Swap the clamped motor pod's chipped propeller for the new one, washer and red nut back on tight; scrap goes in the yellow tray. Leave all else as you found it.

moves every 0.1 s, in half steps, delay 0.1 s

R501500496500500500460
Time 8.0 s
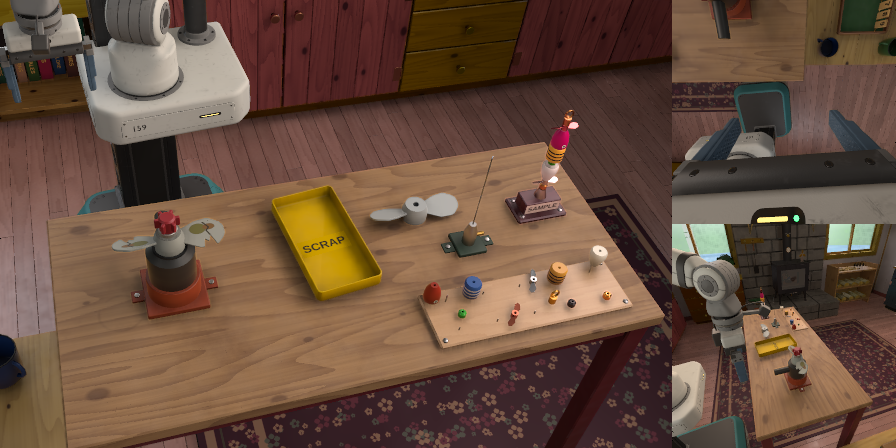C547 R395716522500600500406500465110e413639603

R512502485500508500460
R533502470500520500460
R550504455501528498460
R557504447501534498465
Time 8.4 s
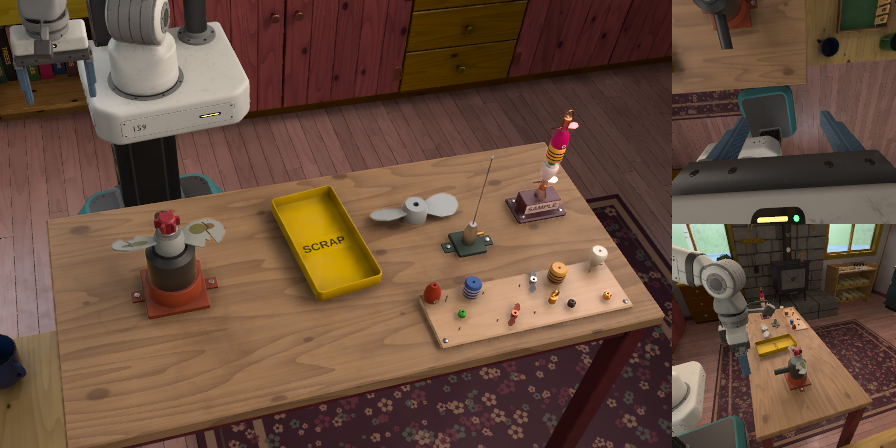C547 R401717517500600501403500477079e413640599

R560506444498536499500
R562508445498538499500
R562508445500538500500
R560510444501536498500
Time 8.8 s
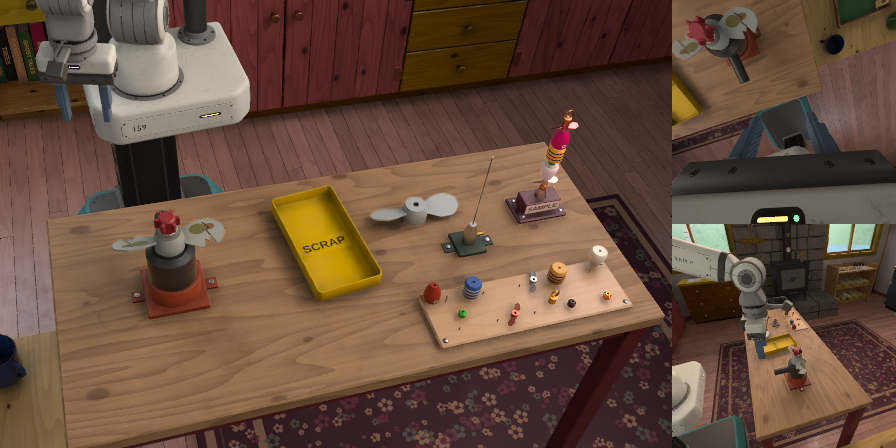C547 R414718506500600500400500504053e415641588

R560512444501536498500
R561514447498536499500
R561516447498536499500
R560518446501538498500
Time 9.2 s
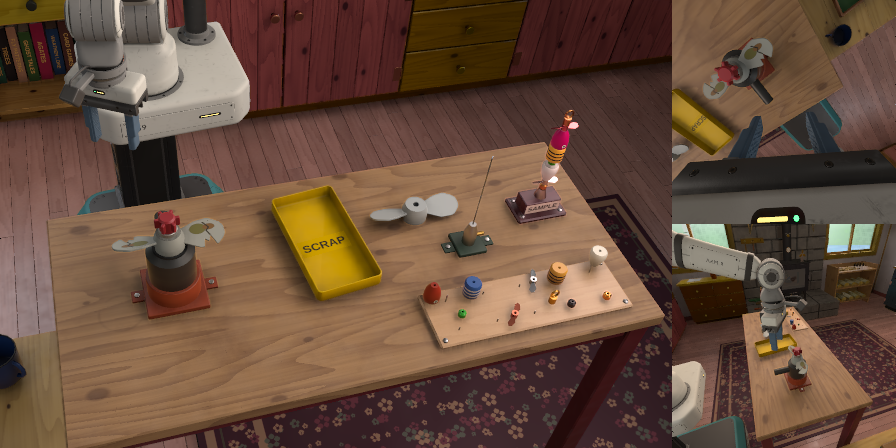C547 R426721495500600500405500530053e419645577

R560524446501538498500
R560528446500536500500
R556536449498536499500
R551544456498536499500
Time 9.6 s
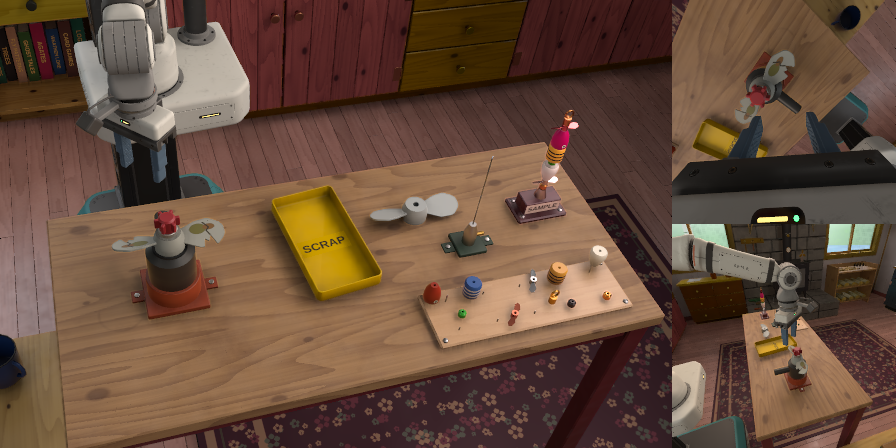C547 R438727484500600501417500555053e424650565

R542548469500534500500
R528546483500528500500
R516532498498520499500
hold
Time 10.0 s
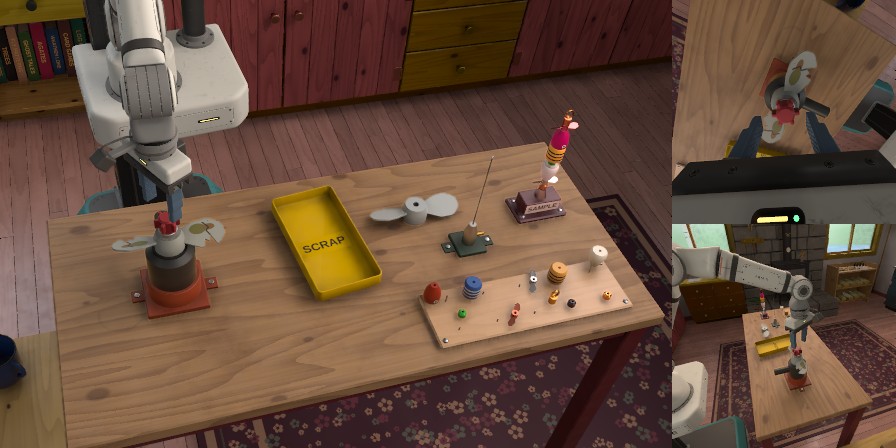C547 R443739476500600502430499572053e427652562

R507488526
hold
hold
R502512490502520501500
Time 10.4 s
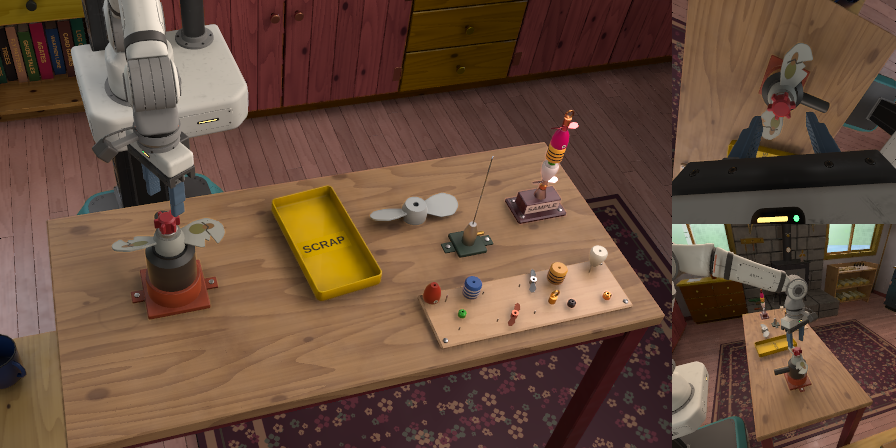C547 R444736481500600499431501572053e426651565

R501514487503554499500
R501518492503564499500
R503526499500550500500
R503534508499532502500
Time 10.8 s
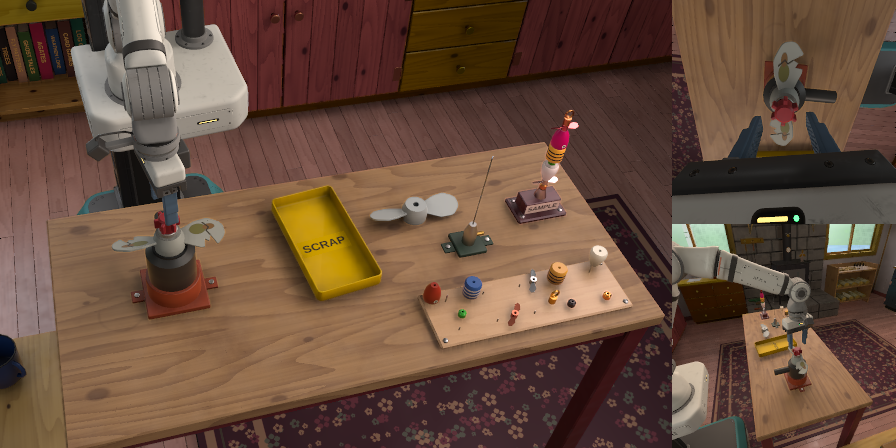C547 R444740478500600501462499593053e426651564

R504536517497520501500
R503536510498512499500
R503536499
R502524494
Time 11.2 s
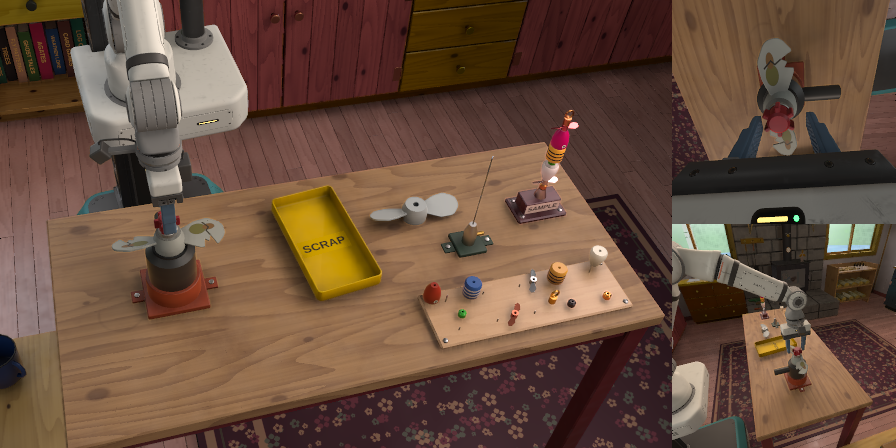C547 R444747480501600500472500596053e427651564

hold
hold
hold
hold
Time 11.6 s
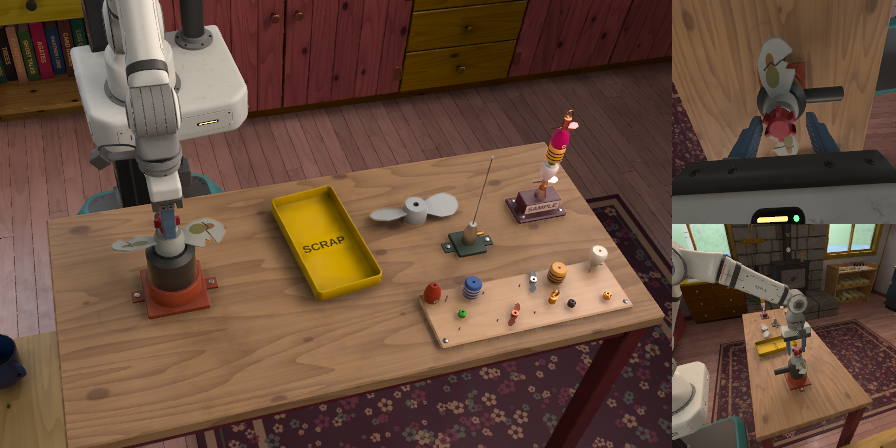C547 R444748480501600500472500596053e427652564

hold
R504504500
R507506498
hold
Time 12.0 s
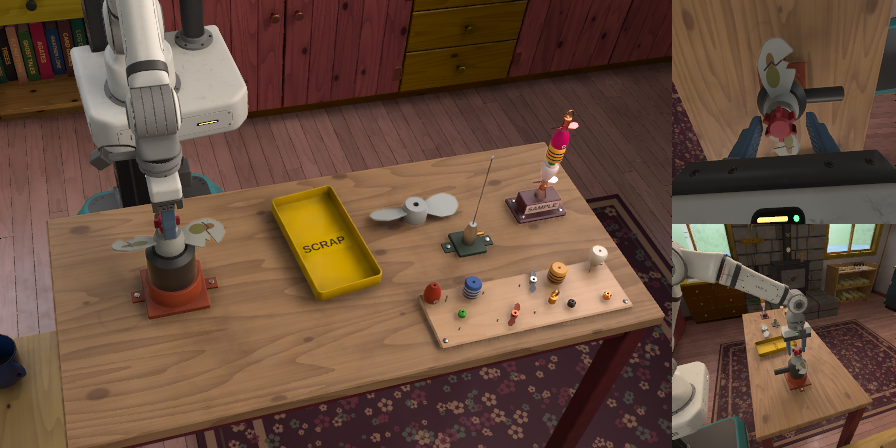C547 R444748480501600500472500596053e427652564

hold
hold
R504504495
R503506493502500501460
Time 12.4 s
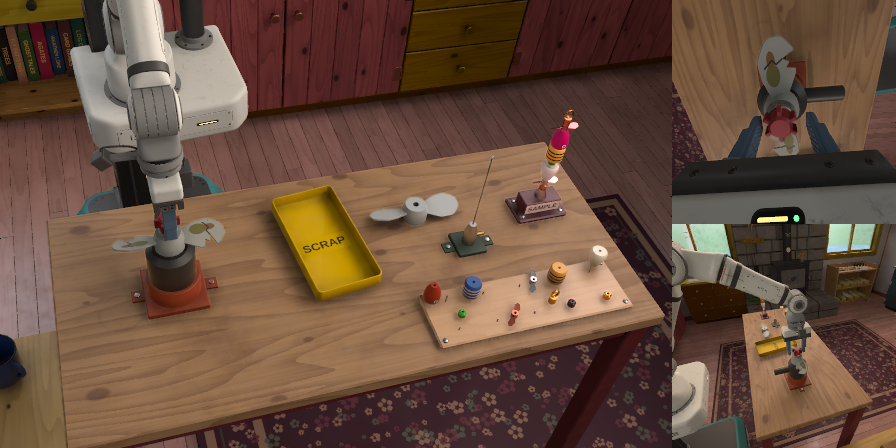C547 R444748480501600500472500596053e427652563

R502506494502500501460
R503504497499500502460
R503502499499500502460
R503502499500500500460
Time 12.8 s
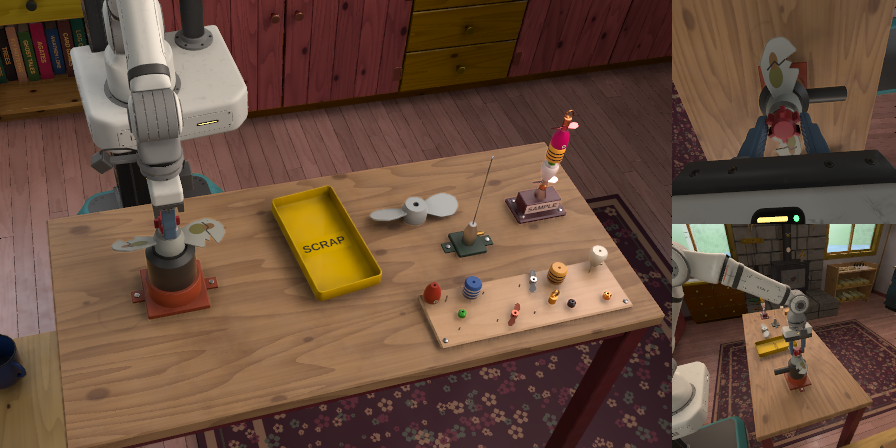C547 R444749479500600500472500596038e427652562

hold
R503502499500496500500
R503502499500480500500
R503502499500460500500
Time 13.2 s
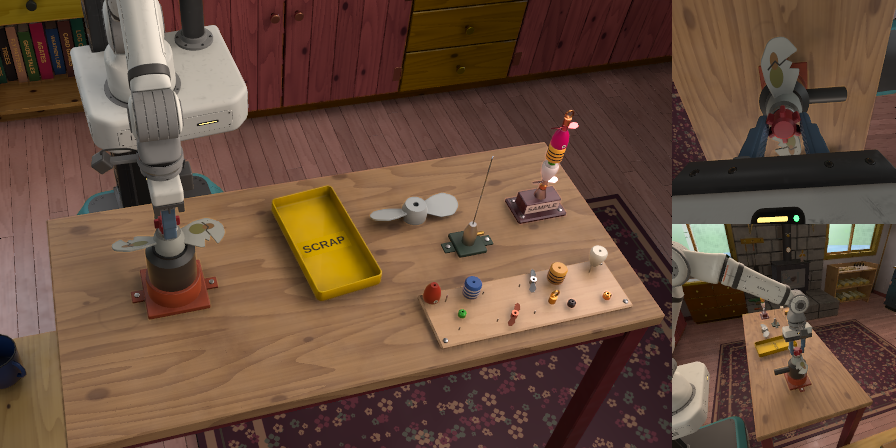C547 R444749479500600500467500594038e427652562

R503502499500430500500
R503502499500406500500
R503502499499396502500
R503502497499394502500
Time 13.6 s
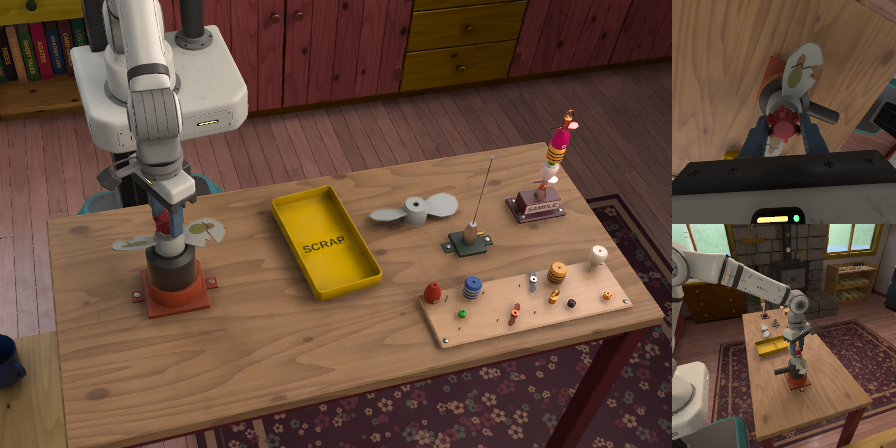C547 R444748479500600500418500558038e427652563

R503502497499394502500
R505502498499394502500
R505502498499394502500
R505502498499394502500
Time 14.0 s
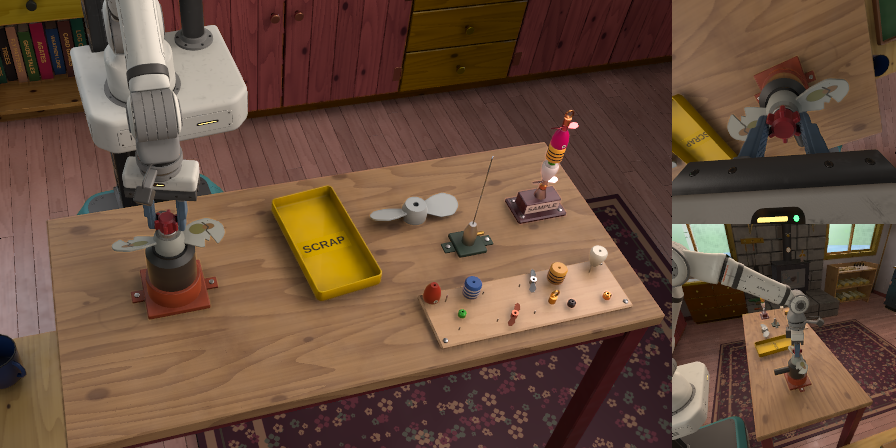C547 R444748479500600501401500483038e427652562

R505502498497394501500
R505502498497394501500
R507502498497394501500
R507502498497394501500
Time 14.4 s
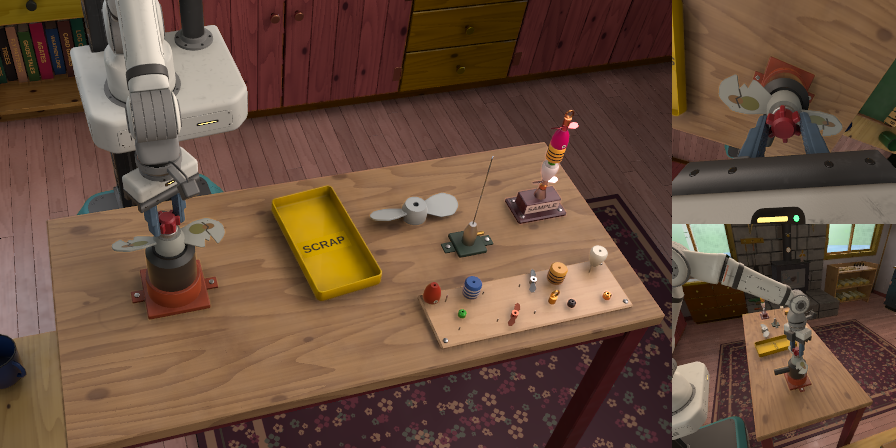C547 R444748479500600501441501419038e427652562

R507502498497394501500
R507502498497394501500
R507502498497394501500
R507502498498394499500
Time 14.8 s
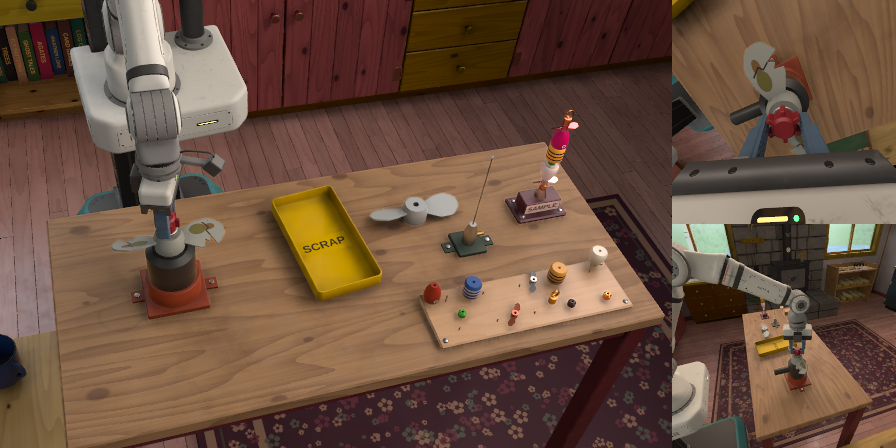C547 R444748479500600501515501401038e427652562

R506502500498394499500
R508502501498394499500
R508502501498394499500
R506502500498394499500
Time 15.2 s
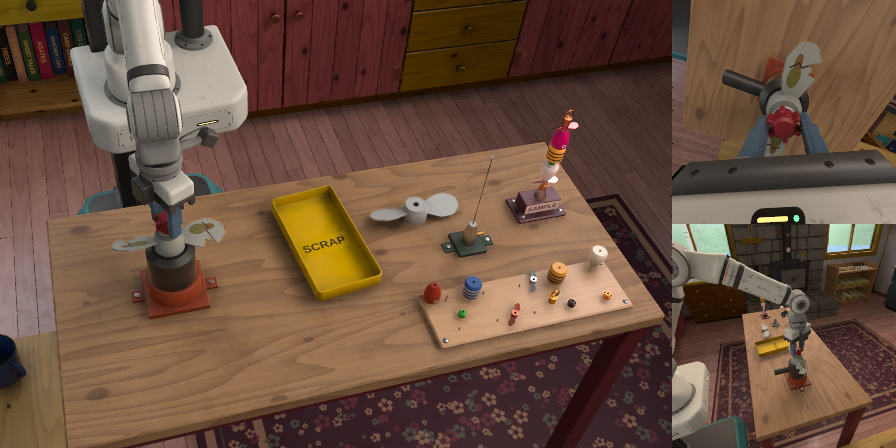C547 R444748479499600501580501440038e427652562

R506502500498394499500
R506502502498400499500
R506502502498436499500
hold
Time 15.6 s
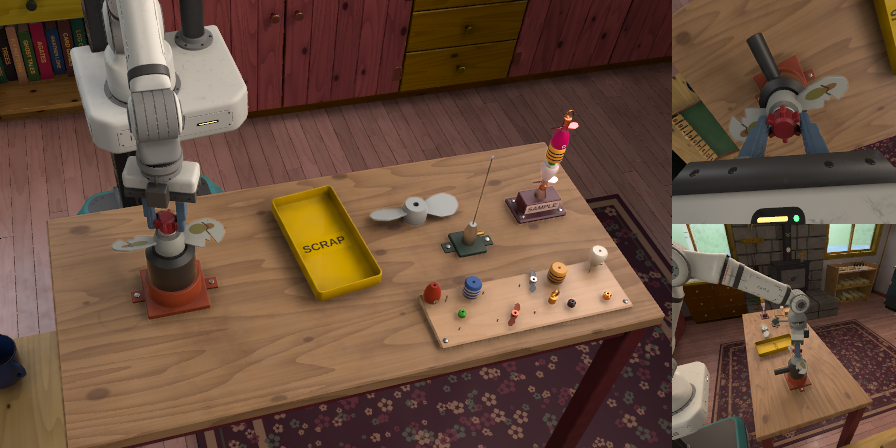C547 R444748478499600500600501502038e427652562

hold
hold
R506502502500500500511
hold
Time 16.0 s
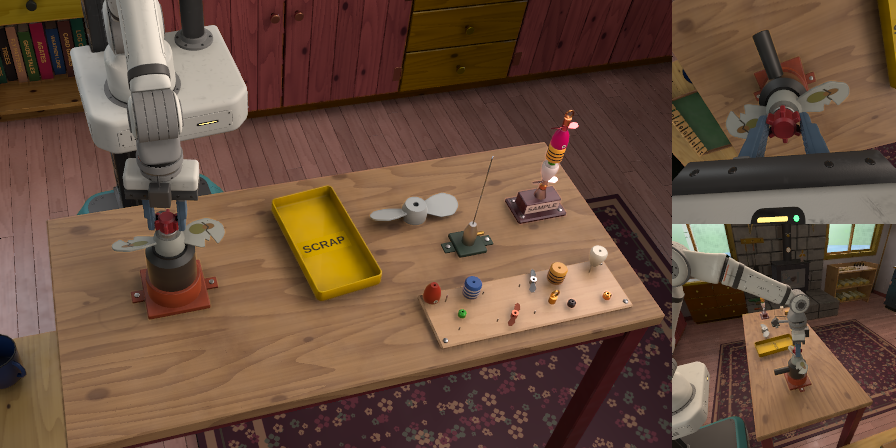C547 R444748478499600500600501504038e427652562

hold
hold
hold
hold
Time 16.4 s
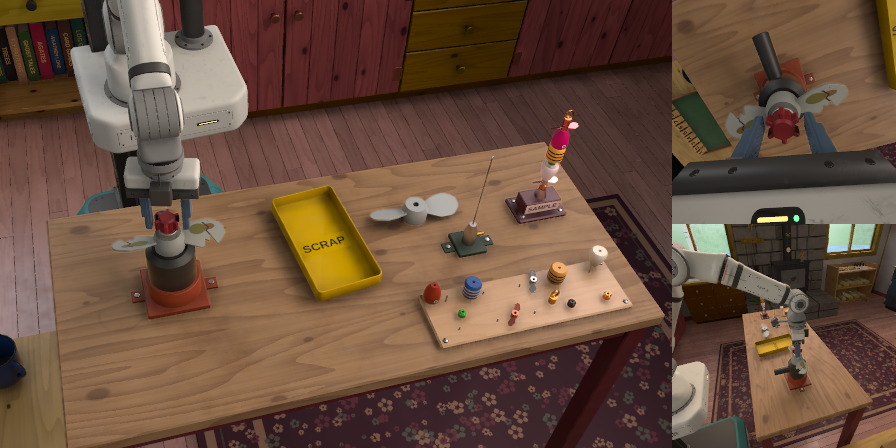C547 R444748479500600500600500504049e427652563

R503504499500526500500
R503504499500570500500
R503504499501602498500
R503504499501612498500
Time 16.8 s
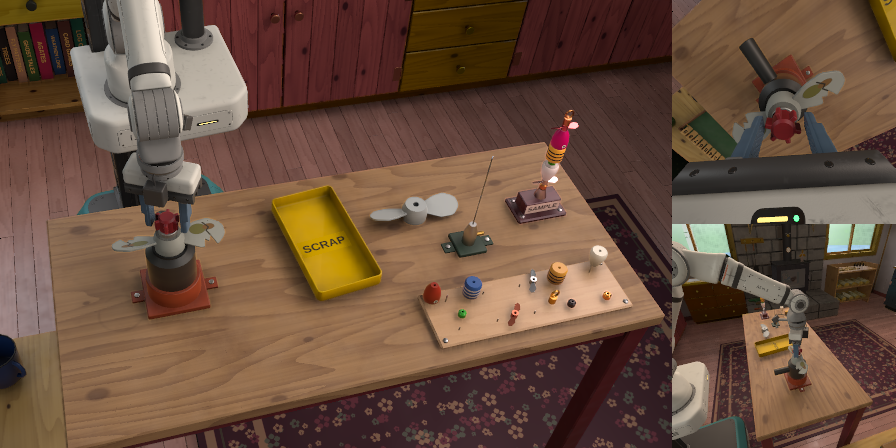C547 R444748479500600500592500461049e427652563

R503502499500614500500
R503502499500614500500
R503504499500612500500
R503504499502612501500
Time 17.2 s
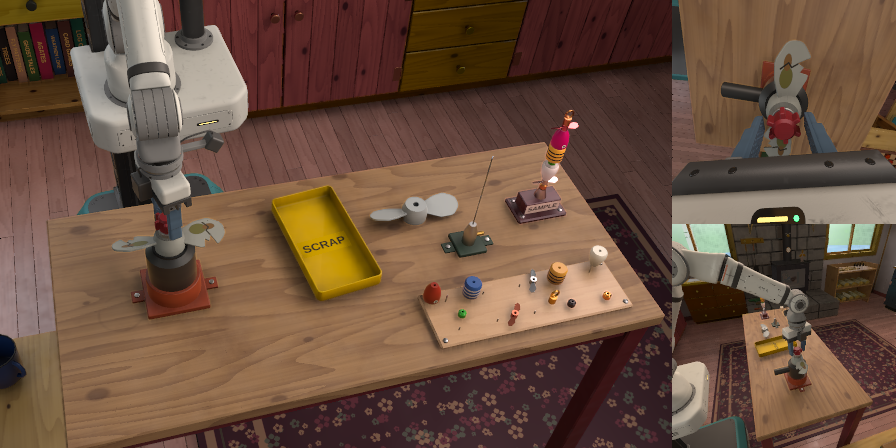C547 R444748479500600500533500406049e427652563

R505504498502614501500
R505504498500614500500
R503504499500614500500
R503502499501612498500
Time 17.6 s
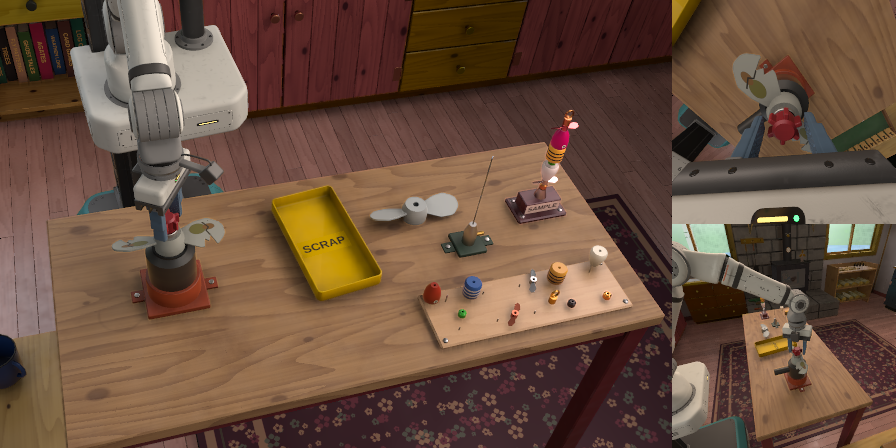C547 R444748479500600500452500412049e427652563

R503502499501612498500
R503504499500614500500
R503504499500614500500
R503504499500614500500
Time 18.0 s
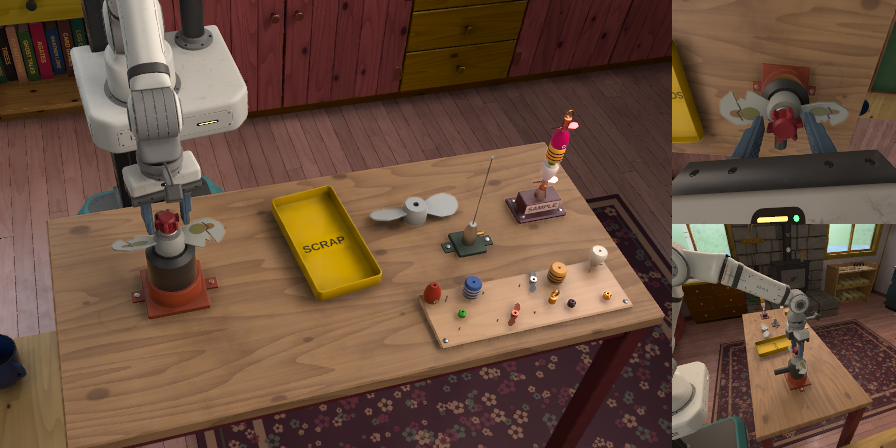C547 R444748479500600500403500476049e427652563

R503504499501614498500
R503502499501612498500
R503502499500612500500
R503504499502614501500
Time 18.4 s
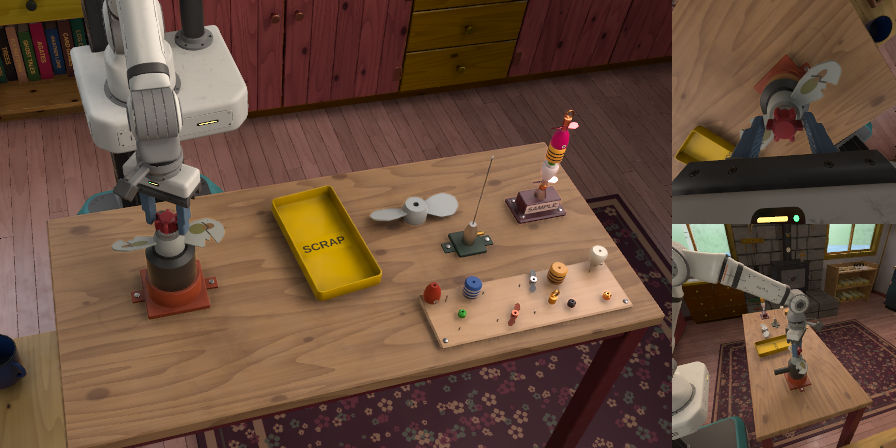C547 R444748479500600500417500555049e427652563

R504504500501614498500
R503504499501614498500
R503502499500614500500
R503504499500612500500
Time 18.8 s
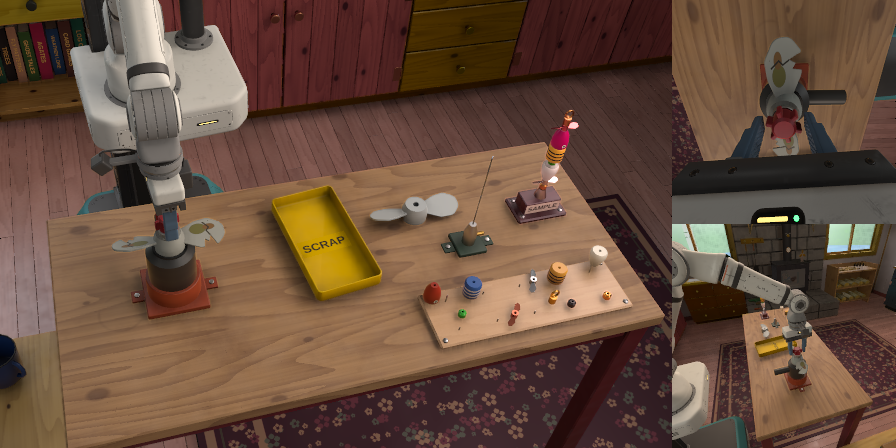C547 R444748479500600500486500599049e427652563

R503504497500602500500
R503502499500584500500
R503504499500556500500
R504504500500524500500
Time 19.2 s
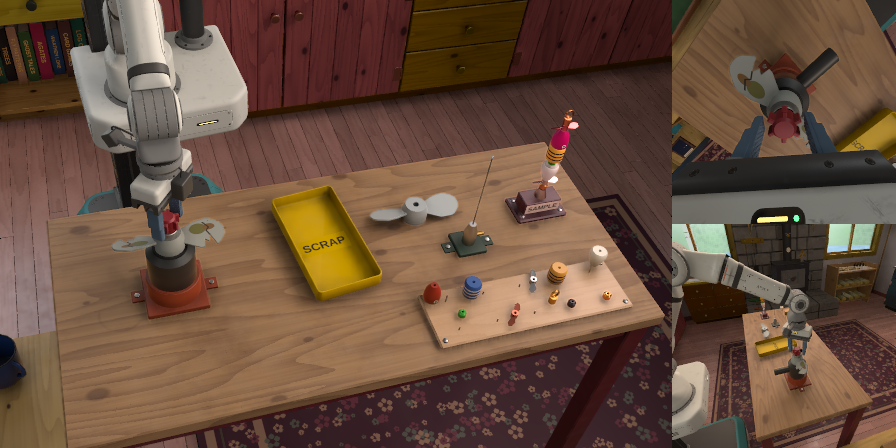C547 R444748479500600500545500589049e427652563

hold
hold
R503502499500500500460
R503502499500500500460
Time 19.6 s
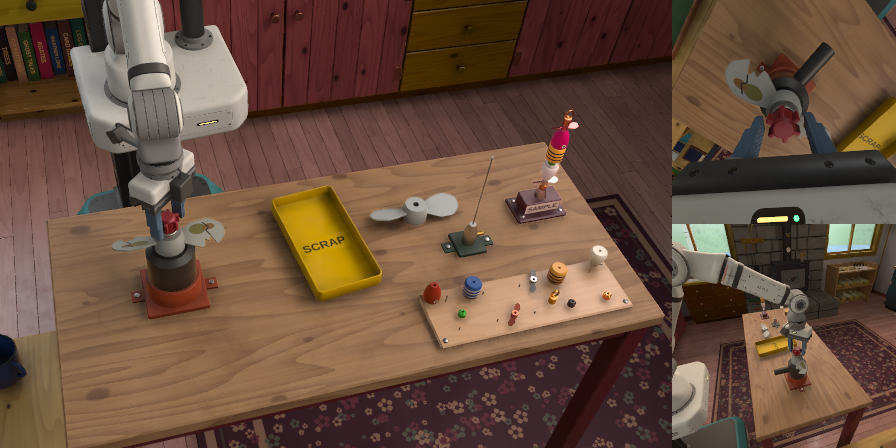C547 R444748479500600500547500588049e427652563

R503504499502500501460
R503504499502500501460
R503504499500500500461
hold
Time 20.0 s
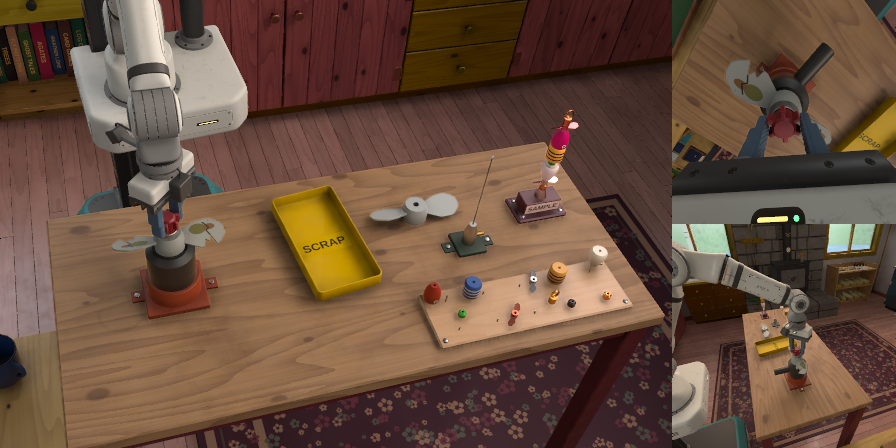C547 R444748479500600500547500588038e427652563

R503504499500476500500
R503504499500434500500
R503504499499402502500
R503504499499392502500
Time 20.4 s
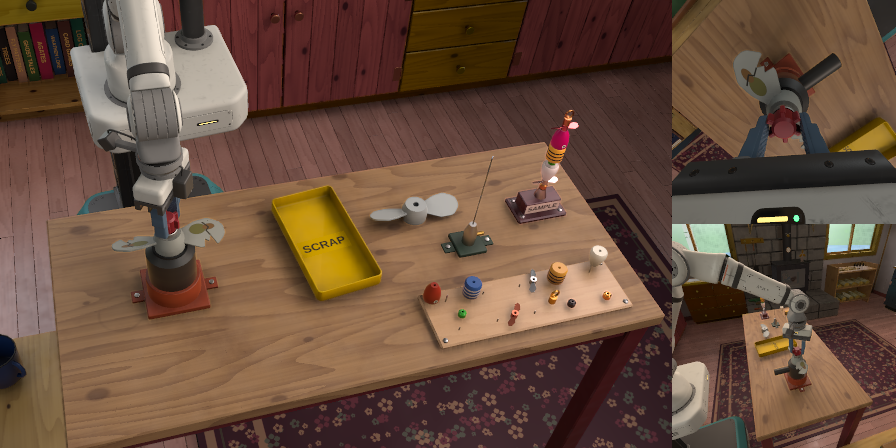C547 R444748479500600500508500600038e427652562

R503504499499390502500
R503504499499390502500
R503504497499390502500
R503504497499390502500
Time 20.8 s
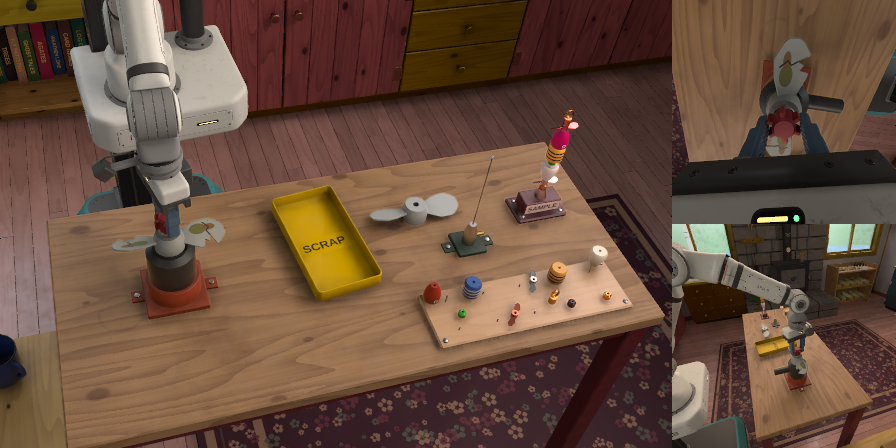C547 R444748479500600501433500575038e427652562

R503504497497392501500
R503504497497392501500
R503504497497390501500
R503504497497390501500
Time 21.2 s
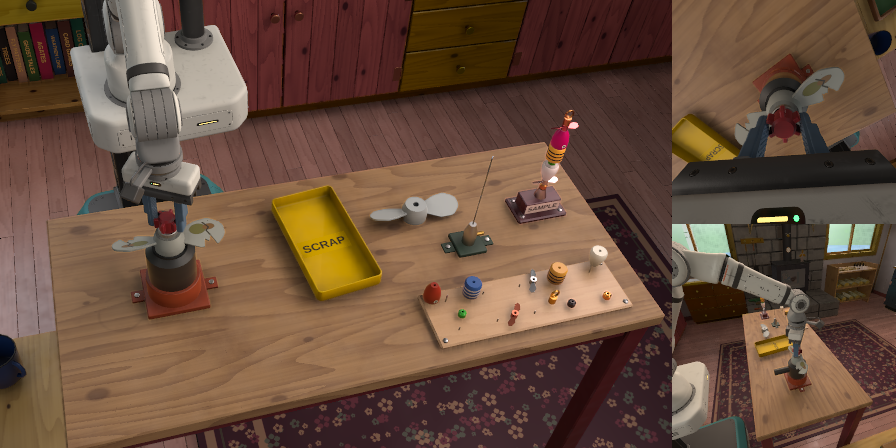C547 R444748479500600501400500504038e427652562

R505504498497390501500
R505504498497390501500
R505504498498390499500
R505504498498390499500
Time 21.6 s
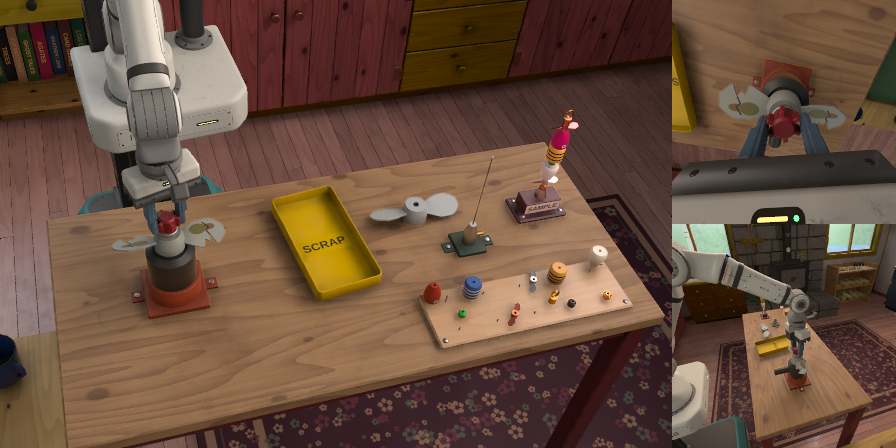C547 R444748479500600501428501431038e427652562

R505504498498390499500
R505504498498390499500
R505504498498390499500
R507504498498390499500
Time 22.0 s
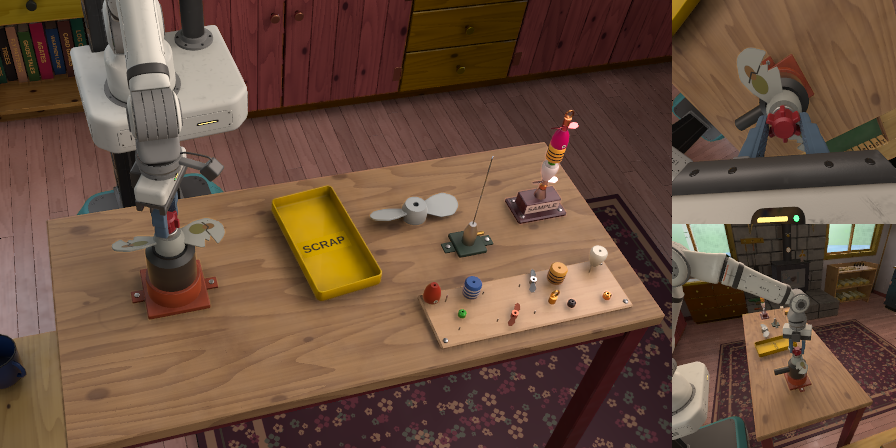C547 R444748479500600501500501400038e427652562

R507504498498390499500
R507504498498390499500
R507504498498392499500
R506504500498392499500
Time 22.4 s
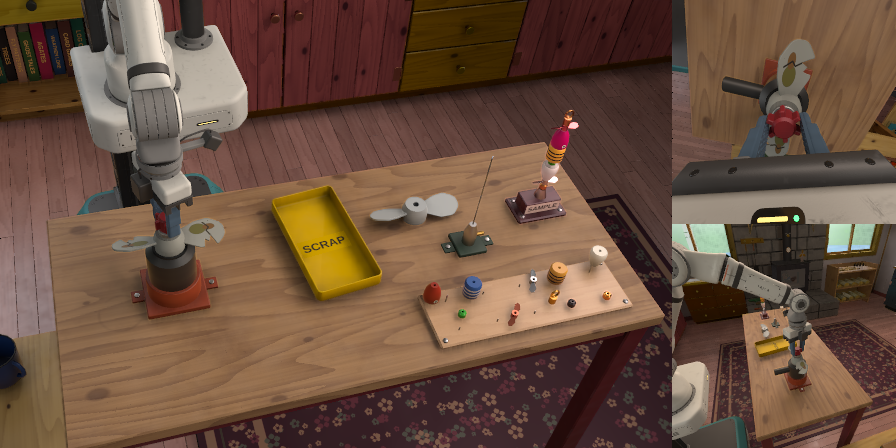C547 R444748479499600501572501431038e427652562

R506504500498390499500
R506504500500390500500
R504504500500414500500
R504504500500456500500
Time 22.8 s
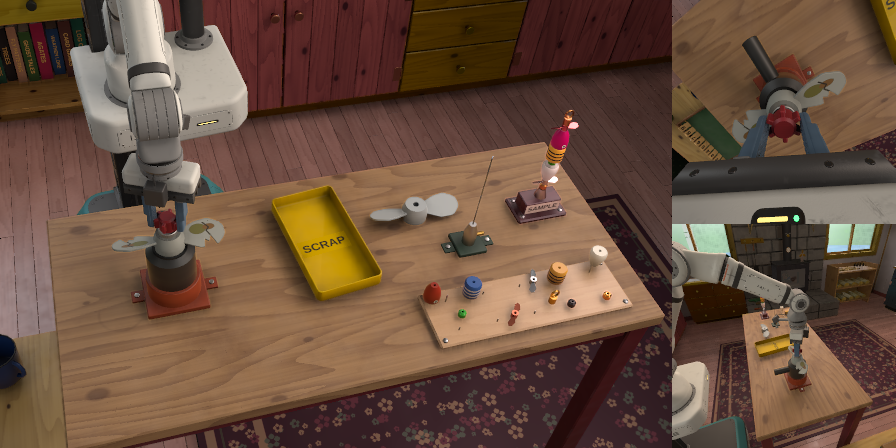C547 R444748479499600500600501498038e427652562

hold
hold
R504504500500502500511
hold
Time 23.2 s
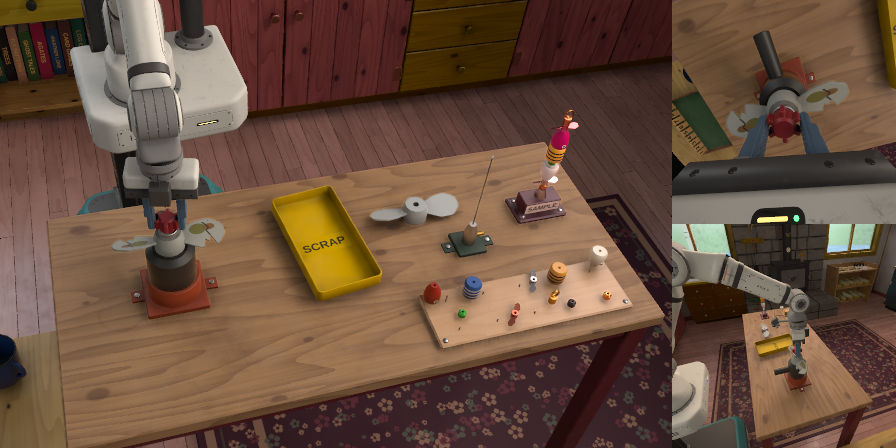C547 R444748479499600500600501503039e427652562

hold
hold
R503504499500508500500
R503504499500546500500
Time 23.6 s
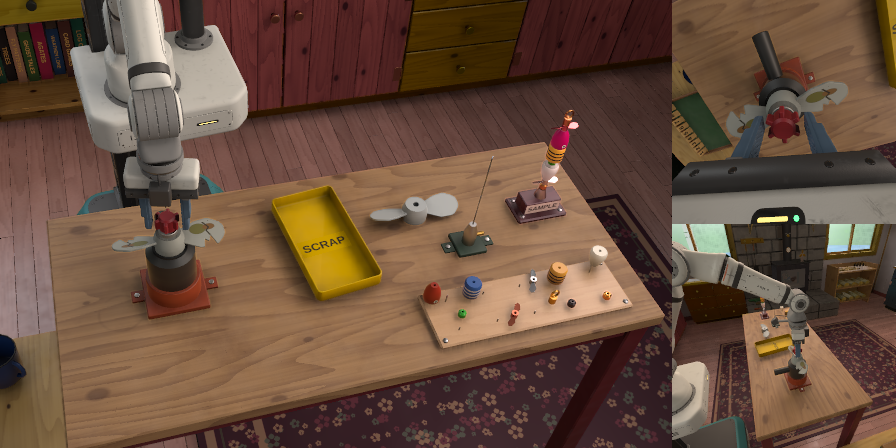C547 R444748479500600500600500501049e427652563

R503504499501588498500
R503502499501608498500
R503502499500612500500
R503504499500614500500
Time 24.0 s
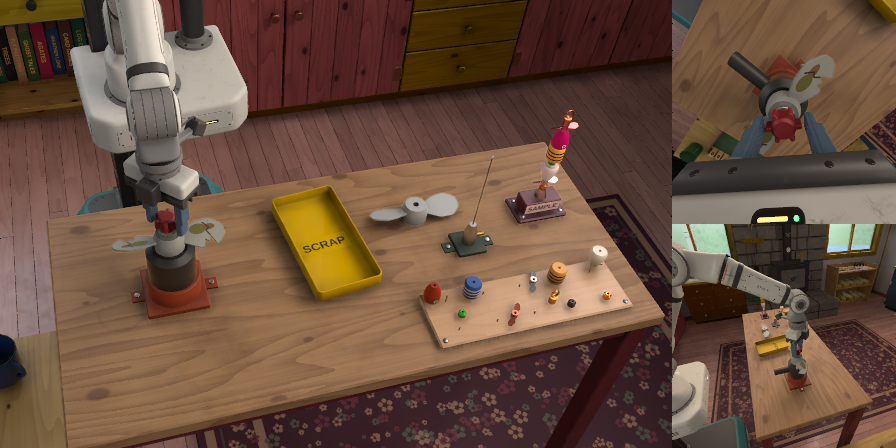C547 R444748479500600500576500435049e427652563

R504504500500614500500
R503504499500614500500
R503504499502612501500
R503504499502612501500
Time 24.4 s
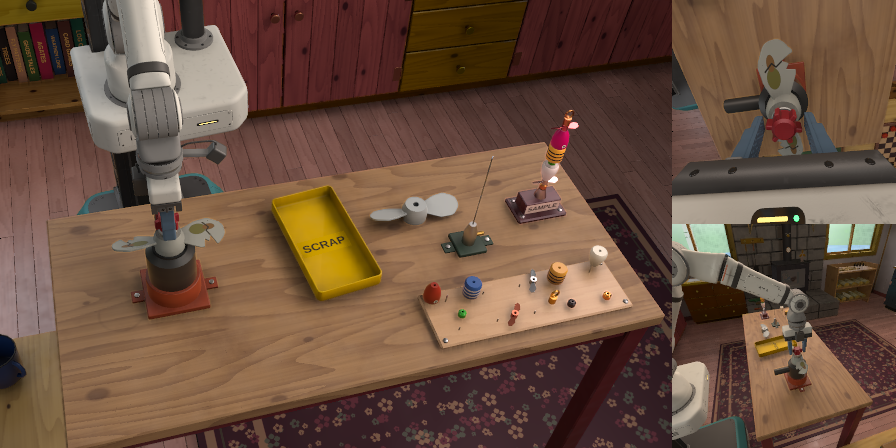C547 R444748479500600500503500400049e427652563

R503504497500614500500
R504502500500614500500
R504502500501614498500
R503504499501612498500
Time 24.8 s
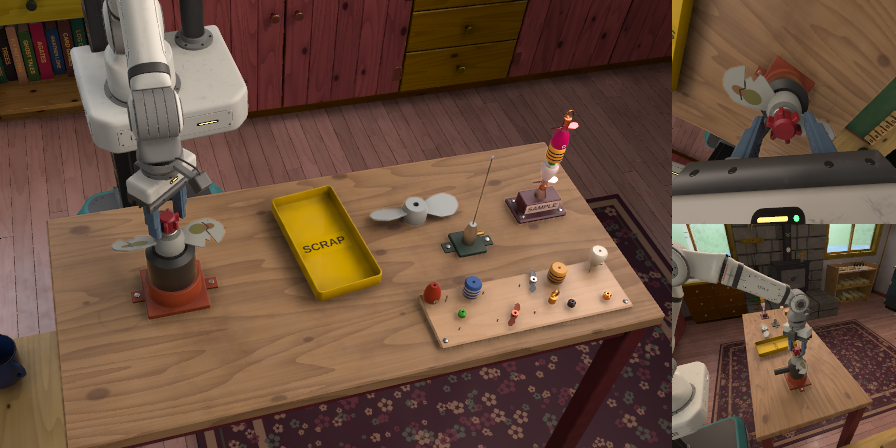C547 R444748479500600500428500431049e427652563

R503504499500612500500
R503504499500614500500
R503502499500614500500
R503504499501614498500
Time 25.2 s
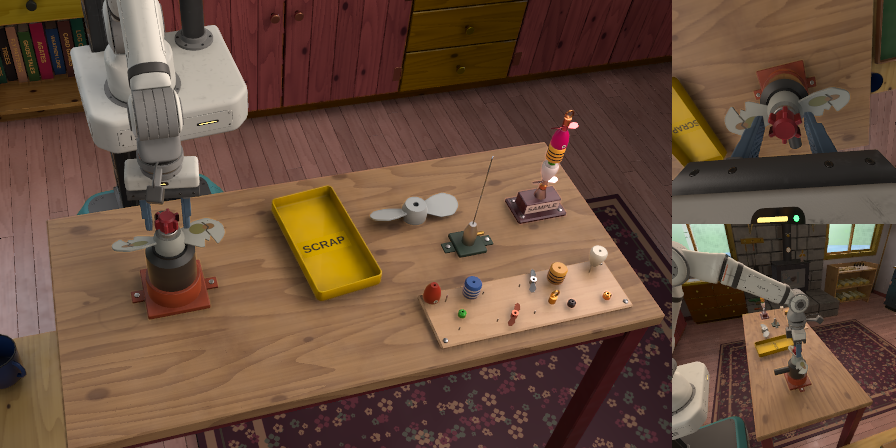C547 R444748479500600500400500507049e427652563

R503504499501614498500
R503504499500614500500
R503502499502612501500
R504502500500612500500
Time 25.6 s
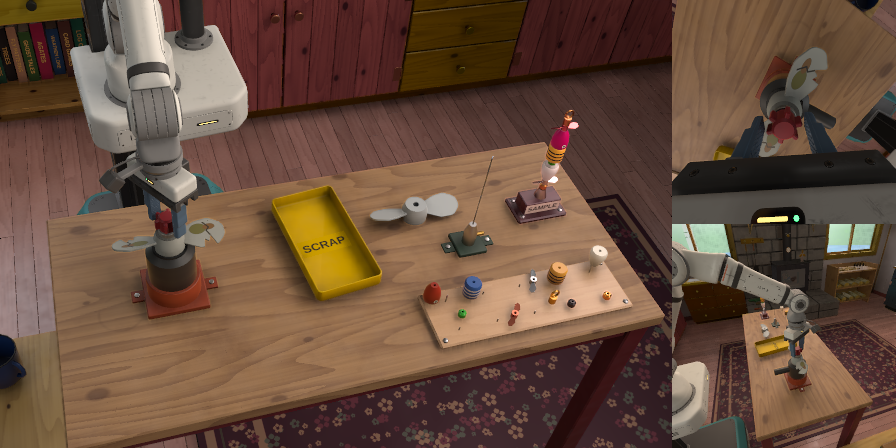C547 R444748479500600500438500578049e427652563

R503504499500614500500
R503504499501614498500
R503504497501610498500
R503504497500592500500
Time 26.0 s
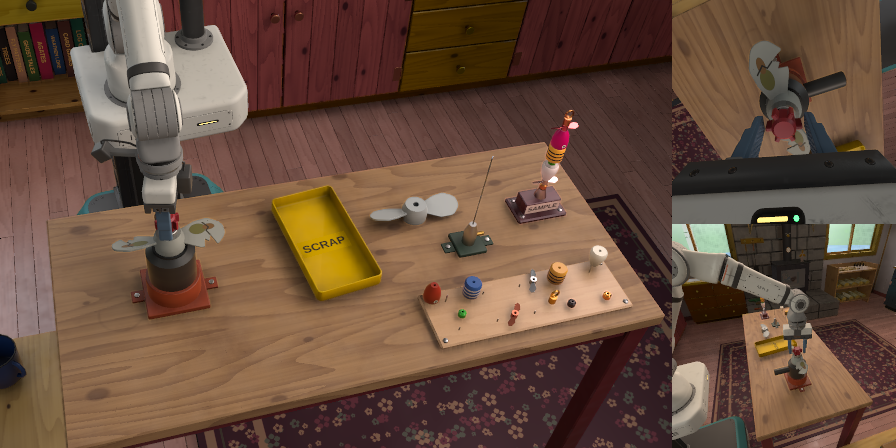C547 R444748479500600500516500599049e427652562

R504504500500570500500
R504502500500540500500
R503502499
hold
